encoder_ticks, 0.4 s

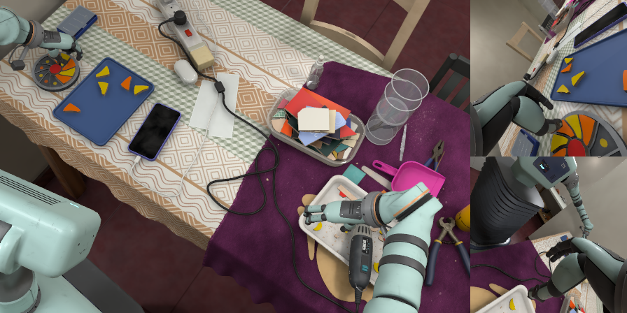R joints 102 70 -96 68 -61 104 40, 550 -275 171, 1 12 -99, -45 89 11, 61, tips 12 3 105, 18 76 105, 3 76 105. L joints 22 82 -16 85 121 -51 -29, 536 480 52, 13 -1 -99, -84 53 -11, 12, tips 13 -22 104, 13 -57 105, 6 -37 62. Torso joints 167. Base. Camera 134 -292 1155, 38 23 -90, 63 -77 7
3209,2841,959,2823,1352,3228,2508,61,12,3,105,18,76,105,3,76,105,2297,2981,1870,3012,3423,1469,1717,12,13,-22,104,13,-57,105,6,-37,62,167,0,0,2048

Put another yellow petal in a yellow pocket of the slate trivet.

3209,2843,959,2825,1352,3227,2508,61,12,2,105,18,77,105,4,76,105,2473,2910,1754,3034,3407,1301,1777,12,12,-22,104,13,-58,105,5,-36,62,167,0,0,2048
